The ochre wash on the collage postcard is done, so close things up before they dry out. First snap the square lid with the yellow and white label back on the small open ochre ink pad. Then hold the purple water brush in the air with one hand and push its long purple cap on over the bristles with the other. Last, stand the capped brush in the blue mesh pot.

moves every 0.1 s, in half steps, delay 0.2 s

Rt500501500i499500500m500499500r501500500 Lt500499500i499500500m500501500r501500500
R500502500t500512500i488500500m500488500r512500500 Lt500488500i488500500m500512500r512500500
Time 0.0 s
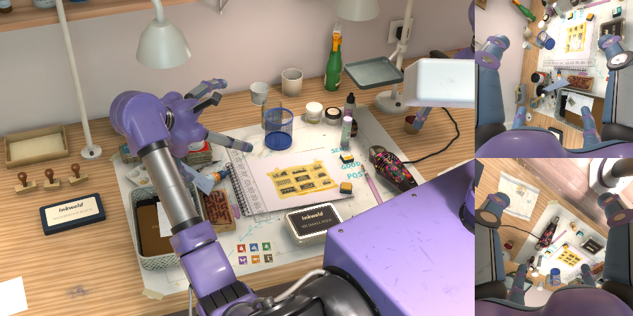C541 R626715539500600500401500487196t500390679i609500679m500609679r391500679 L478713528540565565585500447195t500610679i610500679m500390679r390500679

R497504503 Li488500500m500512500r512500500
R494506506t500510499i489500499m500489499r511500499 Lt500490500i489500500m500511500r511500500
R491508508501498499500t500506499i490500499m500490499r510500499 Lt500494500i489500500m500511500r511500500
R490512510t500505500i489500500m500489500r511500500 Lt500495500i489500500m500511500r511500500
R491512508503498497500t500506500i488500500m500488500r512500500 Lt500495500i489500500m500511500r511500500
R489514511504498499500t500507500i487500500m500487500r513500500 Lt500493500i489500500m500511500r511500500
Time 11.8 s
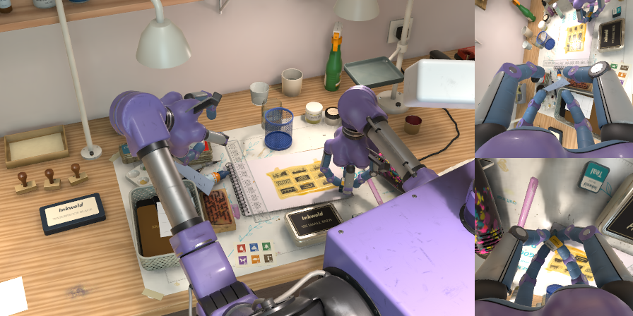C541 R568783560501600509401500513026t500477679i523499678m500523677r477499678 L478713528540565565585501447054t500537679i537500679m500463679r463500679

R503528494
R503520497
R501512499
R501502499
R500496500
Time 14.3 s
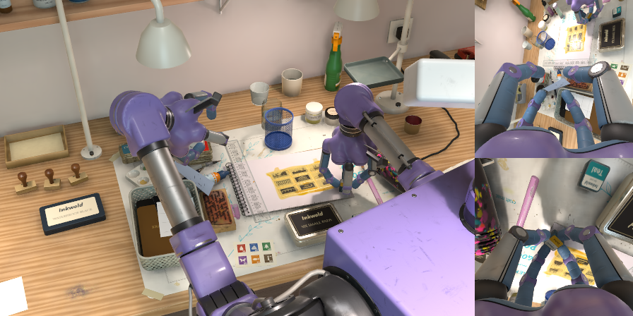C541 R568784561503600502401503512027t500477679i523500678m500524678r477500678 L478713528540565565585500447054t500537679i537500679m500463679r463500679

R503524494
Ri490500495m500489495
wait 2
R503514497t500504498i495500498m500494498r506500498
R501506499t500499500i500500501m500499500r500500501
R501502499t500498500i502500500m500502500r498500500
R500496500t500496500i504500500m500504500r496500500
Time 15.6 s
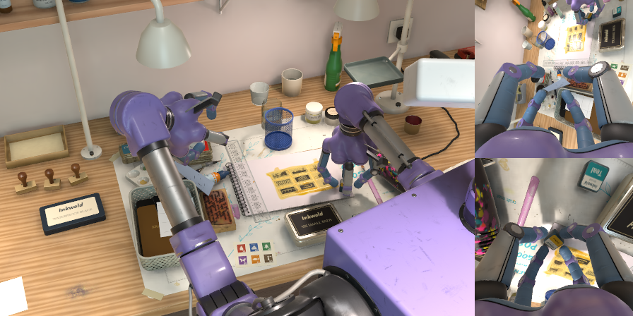C541 R568783561503600502401503512042t500469679i530500678m500530678r470500679 L478713528540565565585500447054t500537679i537500679m500463679r463500679

R527466482504518496500t500506500i495500500m500494500r505500500
R541480474506526494500
R550494468506532494500t500502500i498500500m500498500r502500500
R556502465507536493500t500504498i494500498m500494497r505500498
R554502467507534493500t500501500i498500500m500499500r501500500
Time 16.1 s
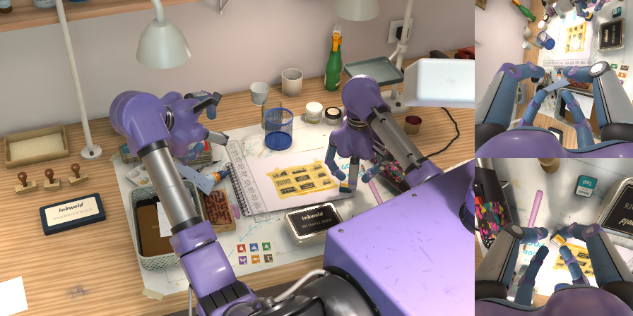C541 R573776557506600504403504524036t500473679i529500679m500528679r472500679 L478713528540565565585500447054t500537679i537500679m500463679r463500679

R549502470504530493500
R540502475503526494500
R527502482503518497500
R519502490501510499500
R509502494499506499500
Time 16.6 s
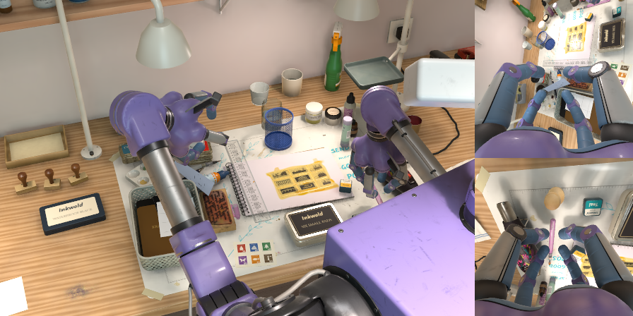C541 R587776549513599508415507551033t500474679i526500679m500526679r473500679 L478713528540565565585500447054t500537679i537500679m500463679r463500679

R501500499499502499500
hold
hold
R499510501t500501500i499500500m500499500r501500500
R499522501
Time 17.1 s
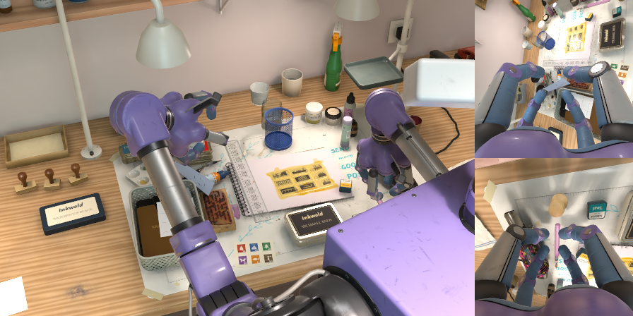C541 R589776548514599508417507556033t500474679i526500679m500526679r473500679 L478713528540565565585500447054t500537679i537500679m500463679r463500679

R500532500
R500538500500502500500r501500500
R500536500
R500528500
R501520499
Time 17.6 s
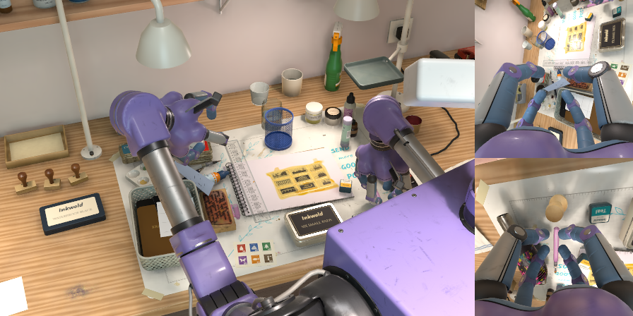C541 R589782548514599508418508556031t500475679i525500679m500526679r474500679 L478713528540565565585501447054t500537679i537500679m500463679r463500679

R500514500
R500508500
hold
Rt500505500i496501501m500494500r505500500
hold
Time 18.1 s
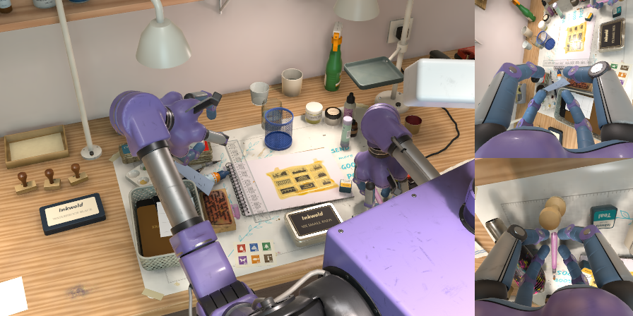C541 R589787548514599508418508556031t500475679i524499678m500525679r475500679 L478713528540565565585500447054t500537679i537500679m500463679r463500679

Rt500506500i496501501m500494500r505500500
Rt500506500i495501500m500494500r505500500
Rt500501500i500501500m500494500r505500500
Rm500498499r506500500
Rt500504498i497501499m500496498r503500499
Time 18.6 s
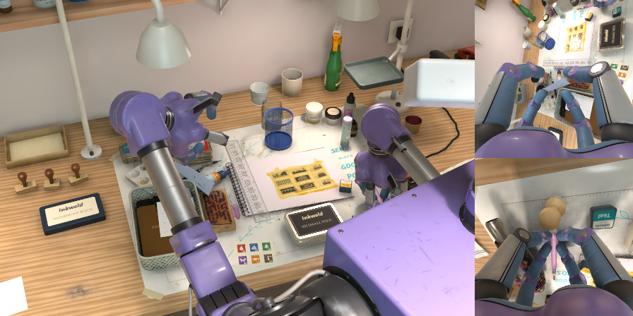C541 R589787548514599508418507556018t500481680i520499679m500519680r481500679 L478713528540565565585500447054t500537679i537500679m500463679r463500679

Rt500509496i491500496m499492495r506500496
Ri490499496m499491495r506501495
Ri492499496m499490495
Rr504501498
Ri493498496m498492496
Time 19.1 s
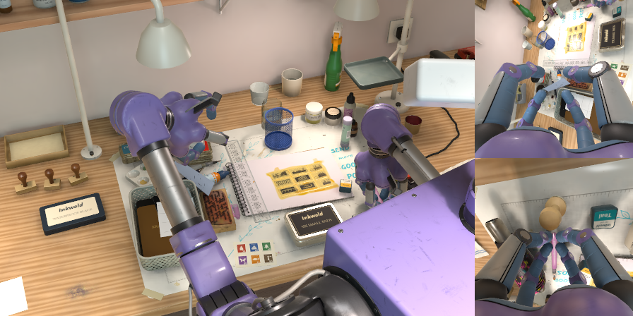C541 R589787548514599508418507556015t500483679i518501678m501517679r484499678 L478713528540565565585500447054t500537679i537500679m500463679r463500679

Rr504502498
R501502499 Lt500494500i494500500m500506500r506500500
R501492499 L501504499504502499500t500497499i497500499m500503499r503500499
R500476500 L503508494509504497500t500491497i486500495m500514495r514500495
R494456500i494496498 L504514487513506496500t500495500i495500500m500505500r505500500
R487442498499500504500 L507520485517510495500t500498501
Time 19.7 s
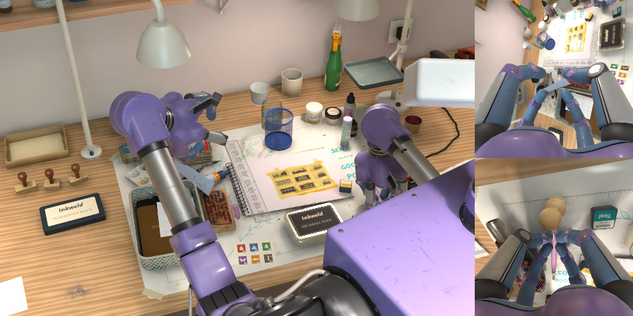C541 R589787548514599508418508556013t500483679i517501678m501516679r484499678 L479713528540564565585501447047t500534679i534500679m500466679r466500679

R480432497491500514500 L509526483523512492500t500499501i500500502m500500502r500500502
R472424497487498524500 L509528480527514490500t500499500i499500500m500501500r501500500
R463428491484498529500t500507497i493495496m498491496r506503497 L510530479528516492500t500491496i487500494m500513494r513500494
R455438482481498532500t500508496i492495495m498490495r507503496 L510532479528516492500t500497500i498500500m500502500r502500500
R445452472481498532500i490495494m497489494r508504495 L510532479530514491500t500496498i493500497m500507497r507500497
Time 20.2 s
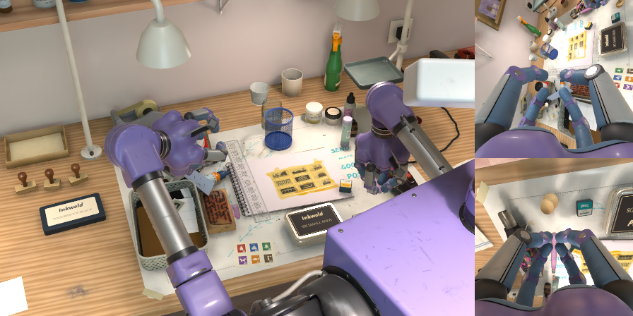C541 R586773547508600505417504556013t500483679i517501678m501516678r484499678 L481718525548552570580506441037t500529678i528500679m500472679r472500679

R437464464481498532500t501509495i489495494m497488493r510504495 L510532479528514489500t500502502i505500503m500495503r495500503
R434470461481498532500 L509532478528516489500t500497499i494500498m500506498r506500498
R431470461481498535500 L510532479530516491500t500502502i504500502m500496502r496500502
R430472459481498535500 L510530479530516491500t500498499i496500498m500504498r504500498
R431472458481498535500 L512530480530514491500t500502501i505500502m500495502r495500502
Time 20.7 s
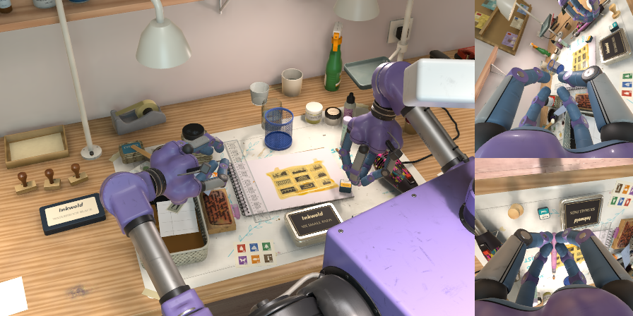C541 R569759538477596487418487555012t500484679i517501678m502516679r484499678 L484726518563526573571518432026t500524677i522500677m500478677r478500677

R433472459483498534500t501509495i489494494m496487493 L512532480528514492500t500502501i504500502m500496502r496500502
R433472459483498534500 L512532480528516492500
R430474459481498535500 L512532480528516492500
R430474459481496535500 L510530482528516492500
R431474458483498534500t501509495i489493494r510505494 L512530480527514490500
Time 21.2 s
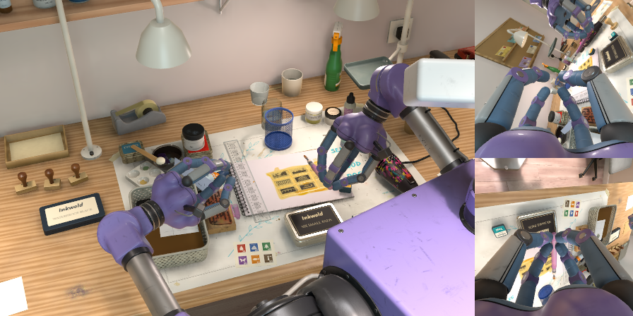C541 R550750527450582472423472557012t500484679i517501678m502516679r485499678 L488733513574501567563532430030t500525678i525500678m500475678r475500678

R431474458481498532500 L509528483527514490500
R431474458483498534500 L510524485523512492500
R431474461483498534500 L507518490517510495500
R433474459483498534500t501509495m495487493r510506495 L506514492511508497500
R434476461483498531500 L503508494507504499500
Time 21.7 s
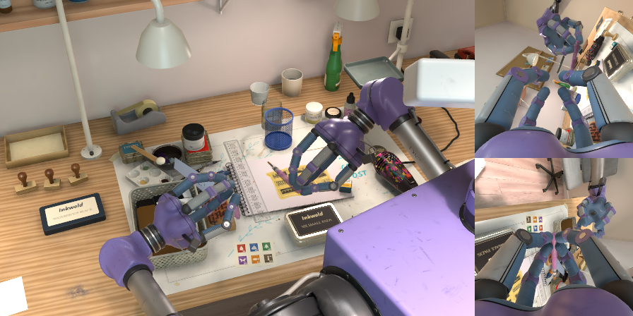C541 R530743515430558459432460561012t500484679i517500678m502516679r485499678 L491740507581479555558545432031t500526679i525500679m500475679r475500679

R444480465485498528500 L503504497503502500500
R454484472488500522500
R466488480493500515500
R478492486496500510500t501509495i488492493m494487492 L499502499500500500500
R492496494497500506500
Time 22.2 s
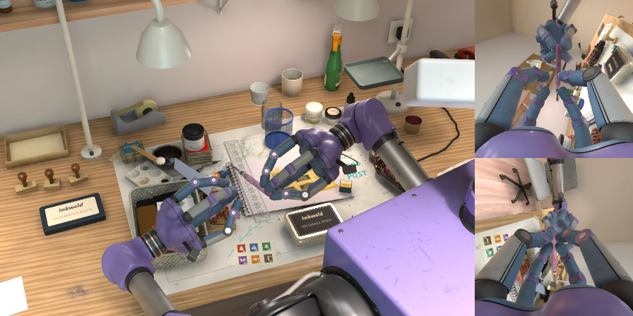C541 R514736505419531451442453566012t500484679i517500678m502516679r485499678 L492742506583474550556548433031t500526679i525500679m500475679r475500679

L500500500
R500500500
hold
Rt501509495m493487492r510507494 L501500501
L508498506500498500500
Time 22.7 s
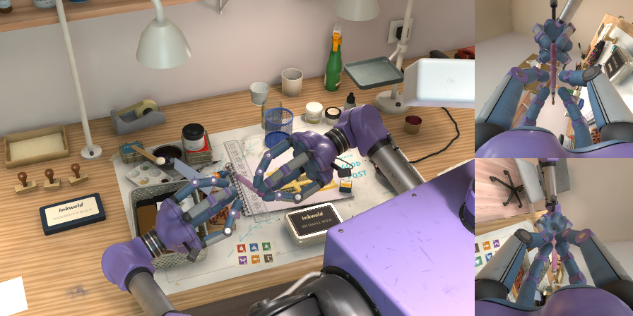C541 R511734503417526450444452568012t500484679i517500678m502516679r485499678 L492742506583474550556548433031t500526679i525500679m500475679r475500679

L517494509499494501500
L525490512497492503500
Rt501509495m492487492 L530488513497492503500
Rt501509495r510508494 L525490515499494501500
Rt501509495 L520492512500496500500
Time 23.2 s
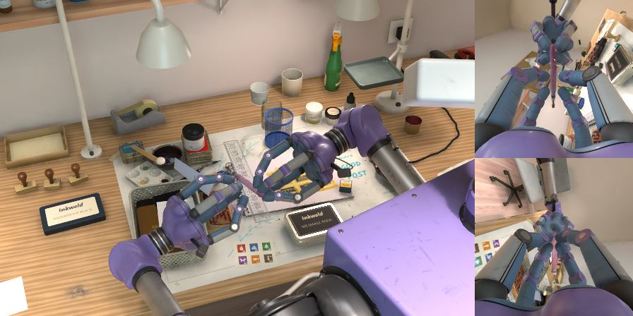C541 R511734503417526450444452568012t500484679i517500678m502516679r485499678 L496740508581476554558548434031t500526679i525500679m500475679r475500679

Rt501509495 L515496510
Rt501509495 L513496507
Rt501509495
Rt501509495m491487492
Rt502509495 L500502500
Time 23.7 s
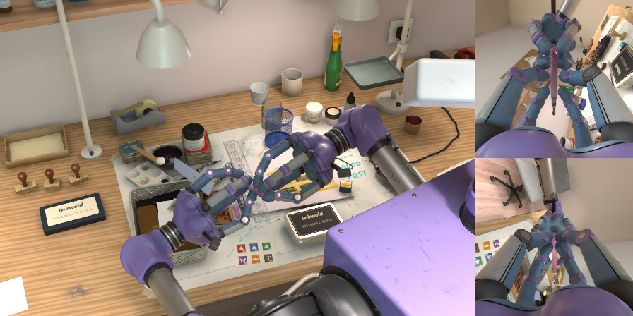C541 R511734503417526450444452568012t500484679i516500678m502516679r485500678 L500739511579476556560548436031t500526679i525500679m500475679r475500679

Rt502509495 Lt500496500i495500500m500505500r505500500
Rt502509496i489492494
Rt502509496 Lt500496500i495500500m500505500r505500500
Rt502509495 Lt500496500i495500500m500505500r505500500
Rt502509495 Lt500499500i499500499m500501499r501500499
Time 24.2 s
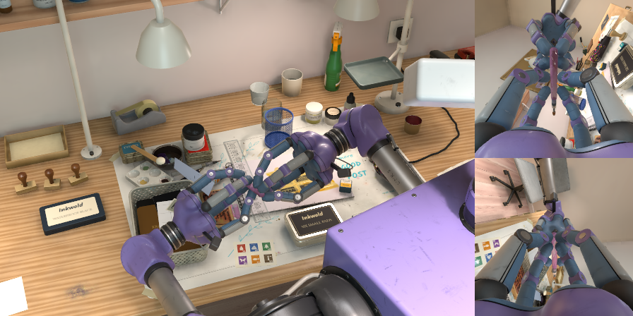C541 R511734503417526450444452568012t500484679i517501678m502516679r485500678 L500739511579476556560548436025t500522679i522500679m500478679r478500679

Rt502509495 Lt500493496i488500493m500512493r512500493
Rt502509495 Lt500486492i478500487m500522487r522500487
Rt502509495 Lt500481488i472501482m499528482r528499482
Rt502508495 Li475503484m497525484r525497484
Rt502508495 Li478505486m495522486r523496485
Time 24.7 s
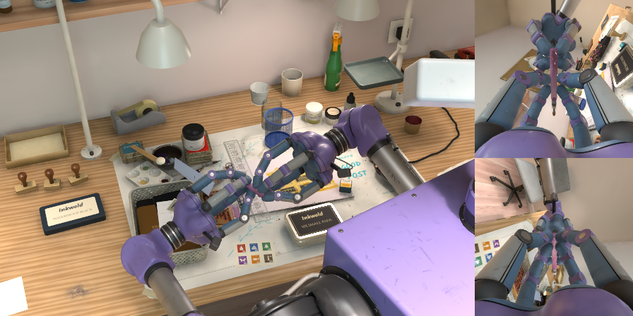C541 R511734503417526450444452568012t500485679i517501678m501516679r485500678 L500739511579476556560548436018t500520678i518498677m502482677r482502677

Rt502507496i491493495m493488494r508506495 Li478506486
Rt501506497i493494496m494490495r506505496 Li478507486r523495485
Rt501506497 Lm494522486
Rt501503498i496497498m497495497r503503498 Li479508486r523494485
Rt500501500i499500500m500500499r501500500
Rt500498500i502500500m500502500r498500500 Li479509486m493522486
Rt500496500i504499500m500504500r496500500
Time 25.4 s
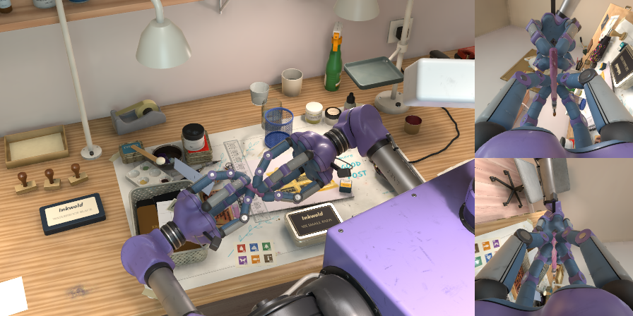C541 R511734503417526450444452568013t500484679i517501678m501516679r484500678 L500739511579476556560548436015t500519677i516497676m503484676r483503677

Rt500491499i509499499m499510500r491500500 Li479510486r523493485
Rt500492500i509499500m499508500r492500501
Ri505499501 Li479512486m492522486r523492485
Rr497500501
R507498504m499501500 L493502496
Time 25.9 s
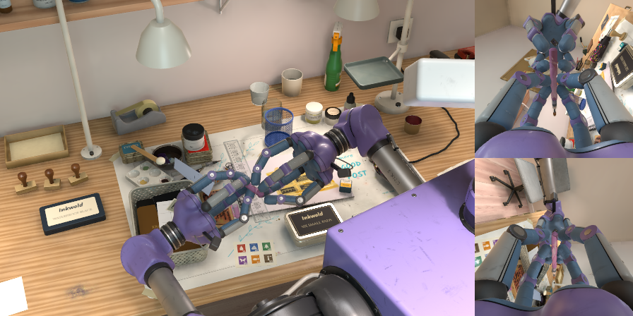C541 R511734503417526450444452568029t500476678i524501678m501524678r477500678 L500739511579476556560548436015t500519677i516497676m503484676r483503677

R518494510 L482504487t500482489i479513486m491521486r523491485
R524494519504496499500 L466508477501500501500
R519498526510490499500 L452512468507498507500
R507504530518484499500 L448512467514496514500i479514487m490521487r523490485
R494510528524478496500 L454506472520494520500
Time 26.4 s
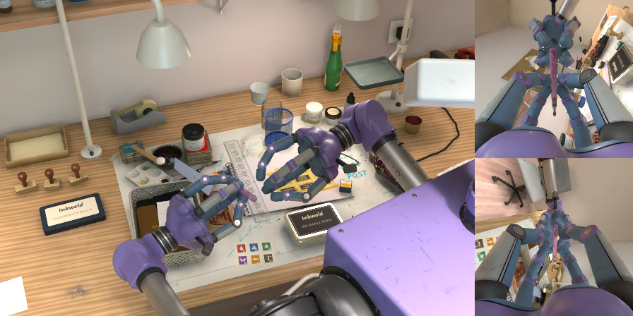C541 R515734506418527449443451565032t500474679i526500679m500526679r475500679 L495740508580477556559549436015t500519677i516497676m502484676r483503677

R487514527527476496500 L462500478525494523500i480515487r524489485
R484516527527476496500 L466500480528494526500
R485516525528476495500 L469498483526494527500t501482488i479516486m489521486
R483516525528474495500 L469498483525494526500
R483516525530474496500 L469498483525492526500t501481488i480517486m489521487r524488484
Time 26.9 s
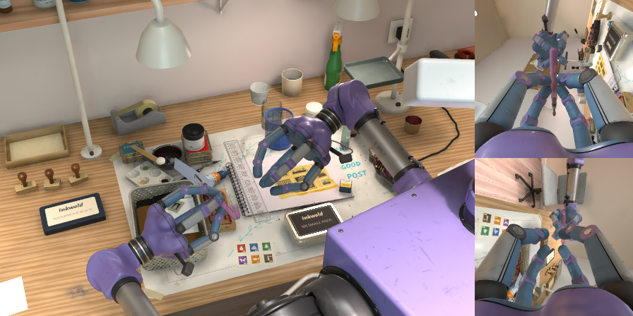C541 R513737513430541441431440540033t500474679i526500679m500526679r475500679 L484741501581482556549573452015t500519677i516498676m502484676r483502677

R485516525530476496500 L469500483525492526500
R484514524528476495500 L472500483526494527500
R483516525528476495500 L471498484528494526500m488521487r524487484
R483516525530476496500 L469498483527494524500
R484516524530476496500 L471498481525492526500
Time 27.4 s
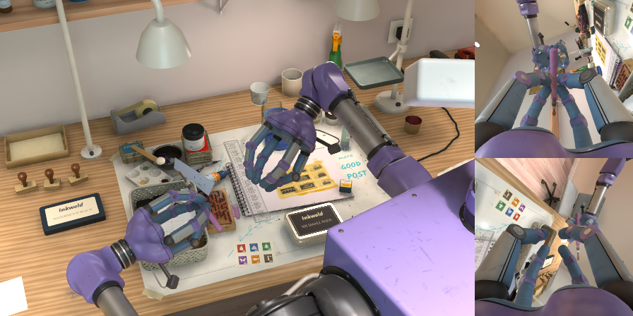C541 R509742519447559439423436505033t500474679i526500679m500526679r475500679 L476741496581489558531592475015t500519677i516498676m502484677r483502677

R484514524528476495500 L472500483525492526500t501481488m487521486
R484514524528478495500 L472500483525494526500
R484516524530476496500 L469500483525494526500
R484516524530476496500 L469498483527492524500
R484516524530476496500 L471498481527492524500
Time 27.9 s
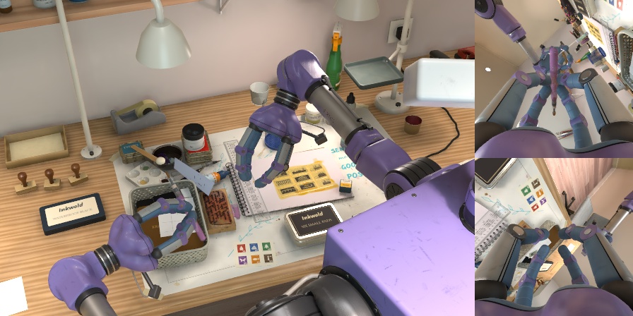C541 R506747526462575446424441471033t500474679i526500679m500526679r475500679 L468741491579494561508600499015t500519677i516498676m502484677r483502677

R486516522530476496500 L472498483525492526500t501481488i480516487m486521486r524486484
R484516524530476496500 L469500483525494526500
R483516522530476496500 L469500483525494526500
R483516522530476496500 L469500483525492526500
R484518521530476496500 L472500483525492526500t501481488m485521486r524485484
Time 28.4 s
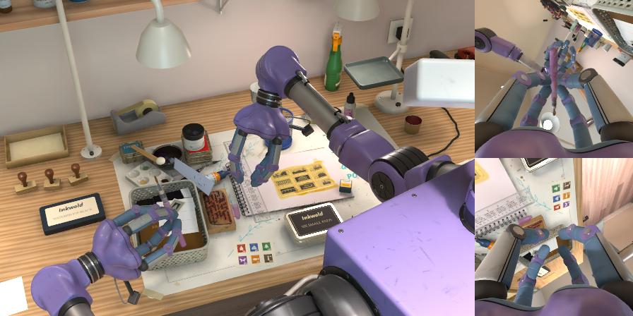C541 R502752532474587459432453443033t500474679i526500679m500526679r475500679 L461741487576498565485597521015t500519677i516498676m502484677r483502677

R486518522530476496500 L472500483525492526500
R484516524530476496500 L472500483527494524500
R486516522531476498500 L473500484525494523500
R484518521530476499500 L476500487520494520500
R486518522528476498500 L483500488515496516500
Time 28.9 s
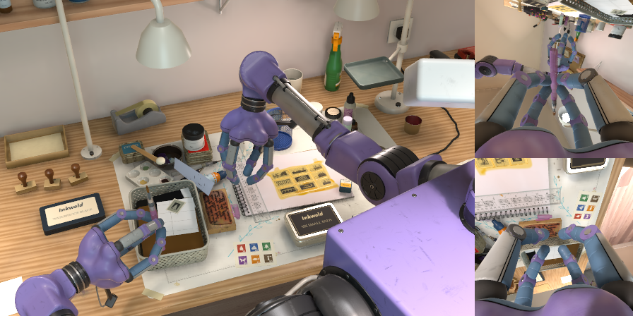C541 R498757540486597480449476417033t500474679i526500679m500526679r475500679 L452741482572500570459581542015t500519677i516498676m502484677r483502677

R484518521528476498500 L487500493510498510500
R487518518527478496500 L493500496506498506500
R488516517523482498500 Lt501481487r524484483
R490510513518486499500 Lt501481487
R494508508513492499500 Lt501481488m484522486
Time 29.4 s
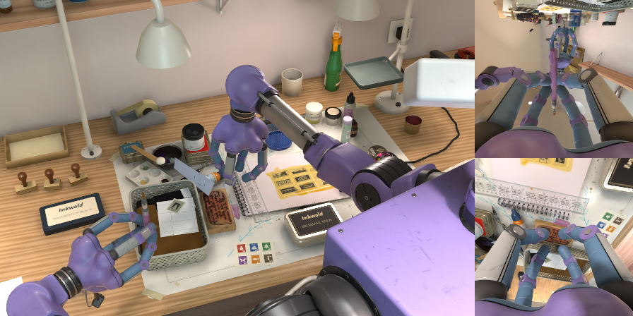C541 R494762546490599502469499405033t500474679i526500679m500526679r475500679 L448741480569500572449571549015t500519677i516498676m502484677r483502677

R497506503508496500500 Lt501481488
R499502501 Lt501481488m484522485
Lt501481488
Lt501481488
Lt501481488
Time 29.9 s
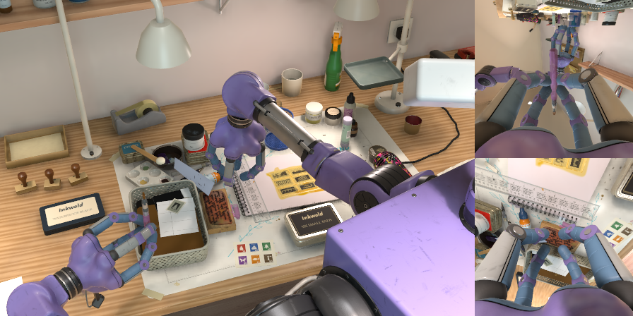C541 R493763548490599510475507403033t500474679i526500679m500526679r475500679 L448741480569500572449571549015t500519677i516497676m502484677r483502677

Rt500503500i500501501m500500501r499501501 Lt501481488
Rt500517499i501502504m500500504r499501504 Lt501481488
Rt500537492i500503506m500509509r499502506 Lt501481488
Rt500545484i507504508m499507508r493503508 Lt501481488
Rt500534484i502504505m499503505r495503506 Lt501481488
Rm499496501r499502503 Lt501481488
Rt500507495i495501500m500494500r506501500 Lt501481488
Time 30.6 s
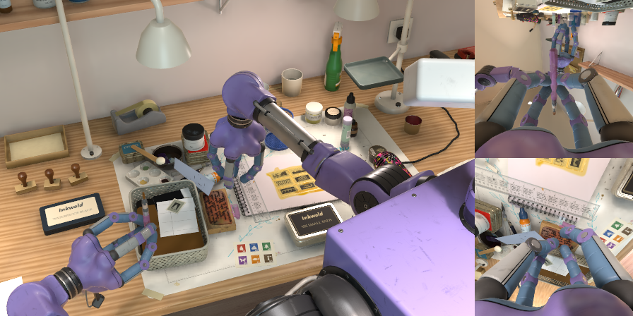C541 R493763548490599510475507403006t500509672i529503686m500534687r471502686 L448741480569500572449571549015t500519677i516497676m502484677r483502677

Rt500501499i495500499m500494498r507500498 Lt501481488
Rt500495504i487498488m500492490r514499487 Lt501481488
Rt500487509i498496470m501495470r502497470 Lt501481488
Rt500482512i505495453m501499452r494497453 Lt501481488
Rt500483511i516497458m501503453r484498458 Lt501481488
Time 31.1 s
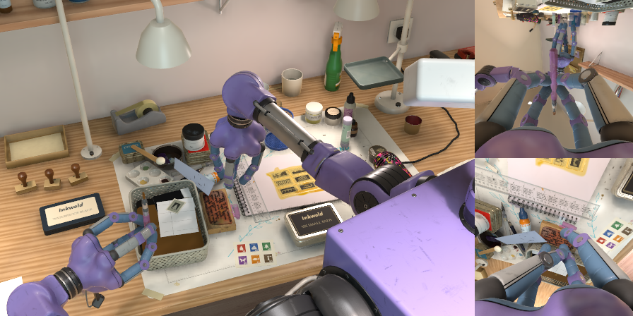C541 R493763548490599510475507403000t500524663i523505685m499529686r477503685 L448741480569500572449571549015t500519677i516497676m502484677r483502677

Ri515499475m501498467r485499476 Lt501481488
Rt500488506m500504487 Lt501481488
Rm500504496r496500498 Lt501481488
Rt500495503m500502497 Lt501481488
R499508501 Lt501481488
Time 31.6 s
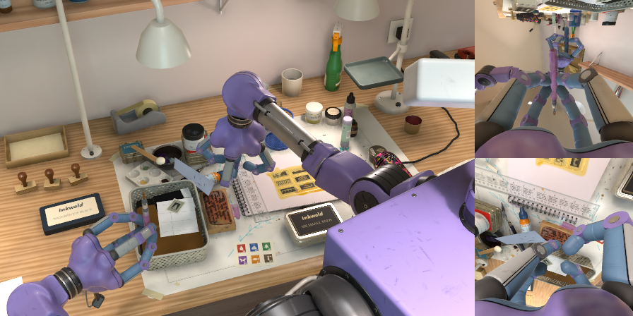C541 R493763548490599510475507403005t500507675i532500633m500532636r468500633 L448741480569500572449571549015t500519677i516497676m502484677r483502677

R499522504 Lt501481488
R500540506 Lt501481488
R500554508 Lt501481488
R498564510 Lt501481488
R498566510 Lt501481488
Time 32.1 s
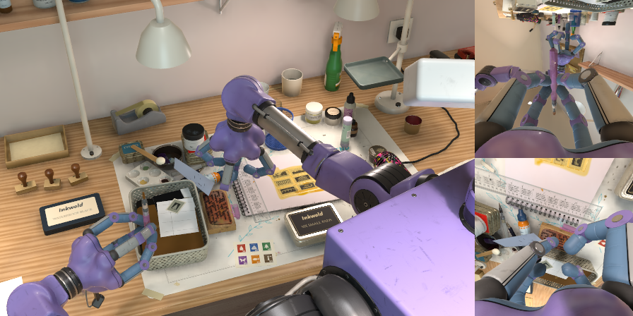C541 R493768549490599510475507403014t500500678i534500632m500534632r466500632 L448741480569500572449571549015t500519677i516497676m502484677r483502677

R498558507 Lt501481488
R500546506 Lt501481488
R499536501 Lt501481488
R500530500 Lt502481488
R502520490497500500500 Lt502481488
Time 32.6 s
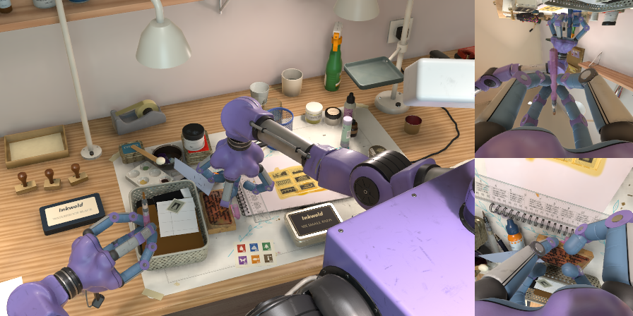C541 R493783551490599509475507403014t500500678i534500632m500534632r466500632 L448741480569500572449571549015t500519677i516497676m502484677r483502677

R505510476493498498500 Lt502481487
R506504466492498500500 Lt502481487
R506504460489500500500 Lt502481487
R506504460487500498500t500499501 Lt502481488
R508504462489500497500 Lt502481488
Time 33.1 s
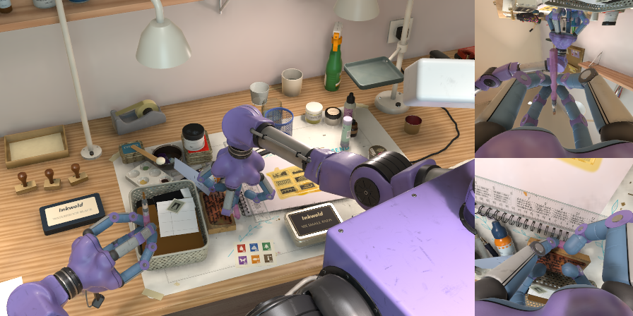C541 R493788547491599506476503403014t500500678i534500632m500534632r466500632 L448741480569500572449571549015t500518676i516497676m502484677r483502677

R509504461489500497500 Lt502481488
R509504461487500498500 Lt502481488
R509504461487498498500t500499500 Lt502481488
R509504461487498498500 Lt502481488
R508504462487500498500 Lt502481488
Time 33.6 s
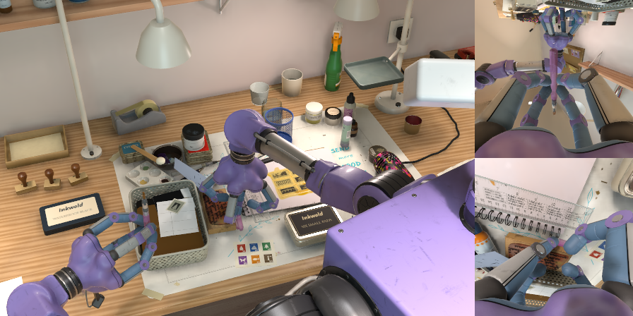C541 R495787537492600496475494403015t500500679i534500632m500534632r466500632 L448741480569500572449571549015t500519676i516497676m502484677r483502677

R510504465489500497500 Lt502481488
R513504468490500498500 Lt502481488
R515504472490500498500 Lt502481488
R516504476490500498500 Lt502481488
R517504478490498498500 Lt502481488
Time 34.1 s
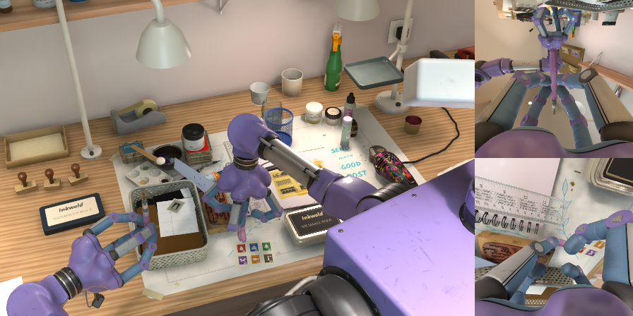C541 R498788527493599487476486404015t500500679i534500632m500534632r466500632 L448741480569500572449571549015t500519676i516497676m502484677r483502677

R519502476490498498500 Lt502481488
R517502478490500498500 Lt502481488
R514498483492500500500 Lt502481488
R509490492494500500500 Lt502481488
R501476499 Lt502481487
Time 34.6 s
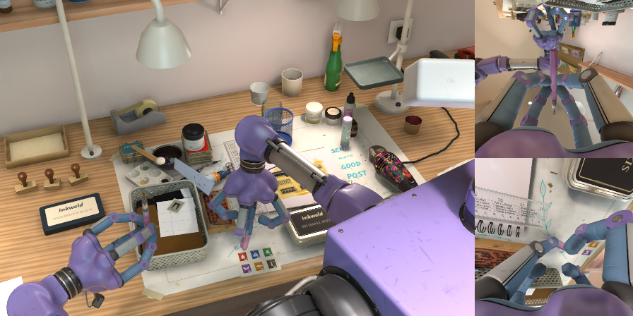C541 R502788521494598479476479405015t500500678i534500632m500534632r466500632 L448741480569500572449571549015t500519676i516497676m502484677r483502677

R499458504499500499500t500501500 Lt502481487m484523484
R499446504 Lt502481488
R500438503 Lt502481488
R503444500 Lt502481488
R503458500 Lt502481487
